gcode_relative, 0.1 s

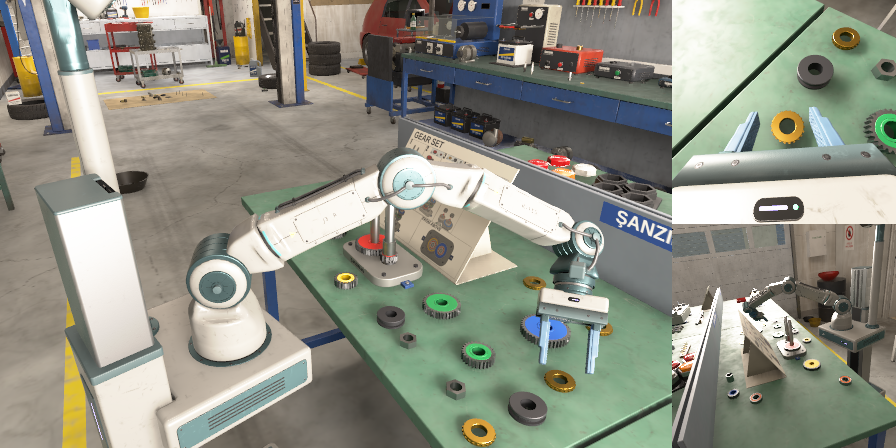R 455 -488 47, -61 -36 -71, -51 86 0, 64. Base. Camera -276 -767 644, 56 70 -43, 77 -63 -2

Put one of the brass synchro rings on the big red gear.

G91 G1 X0.1 Y1.1 Z-9.0 A-0.1 B0.2 C-0.2 S64.2
